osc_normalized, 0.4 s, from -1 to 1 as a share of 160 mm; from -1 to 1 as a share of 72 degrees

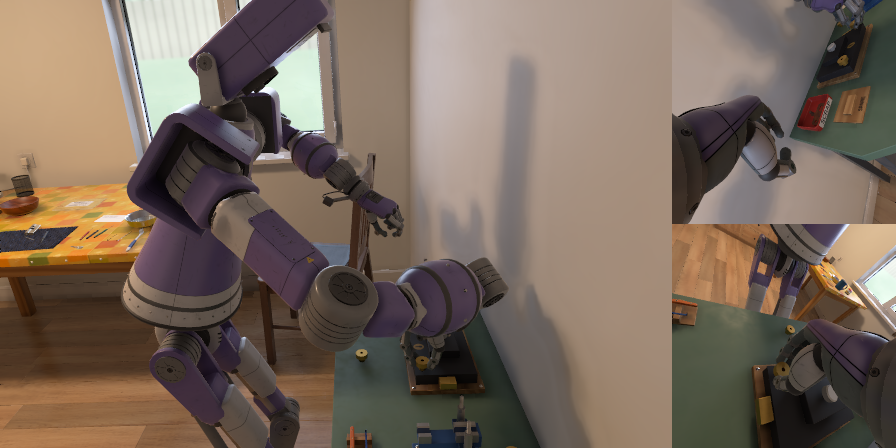R 402 -179 61, 1 -1 -100, -80 60 -1, 18, tips 14 30 124, 24 63 125, 6 63 125, -10 43 56. L 390 248 137, 34 6 -94, -71 67 -22, 10, tips 18 -29 107, 18 -64 108, 6 -44 74, -10 -41 66. Base. Camera 266 -961 686, -2 92 -38, 100 -1 -6

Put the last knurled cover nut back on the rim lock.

[-0.003, -0.005, -0.001, -0.002, 0.001, -0.659, 0.93, 0.000, 0.000, 0.000, 0.000, 0.000, 0.000, 0.000, 0.000, 0.000, 0.000, 0.000, 0.000, 0.000, 0.000, 0.000, 0.000, 0.000, 0.000, 0.80, 0.000, 0.000, 0.000, 0.000, 0.000, 0.000, 0.000, 0.000, 0.000, 0.000, 0.000, 0.000, 0.000, 0.000, 0.000]
